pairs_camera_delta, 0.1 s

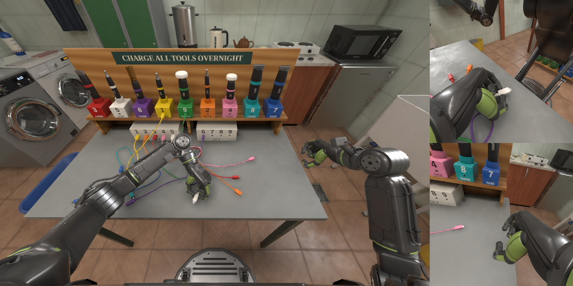R 338 59 558, -42 50 76, 28 -73 63, 17, tips 17 25 107, 17 69 107, 6 44 74, -10 40 66, -21 39 60. L -70 213 554, -17 95 25, -93 -24 29, 2, tips 19 -34 106, 18 -59 109, 6 -44 70, -10 -40 62, -21 -40 56. Base. Head 0 46. Camera 556, 0 -69 -72

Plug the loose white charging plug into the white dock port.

R: position x=+0 y=+0 z=+0 grip=+1 thumb thumb_x=+0 thumb_y=+0 thumb_z=+0 index index_x=+0 index_y=+0 index_z=+0 middle middle_x=+0 middle_y=+0 middle_z=-1 ring ring_x=+0 ring_y=+0 ring_z=+0 little little_x=+0 little_y=+0 little_z=-1 | L: position x=+0 y=-10 z=-11 rotation rx=-6.9 ry=-2.2 rz=+2.2 grip=-2 thumb thumb_x=+1 thumb_y=-21 thumb_z=-13 index index_x=+5 index_y=+24 index_z=-17 middle middle_x=+0 middle_y=+0 middle_z=-3 ring ring_x=+0 ring_y=+0 ring_z=-2 little little_x=+0 little_y=+0 little_z=-2 | base forward=+0 left=+0 turn_left=+0.0 | head pan=-0.1 tilt=-0.1
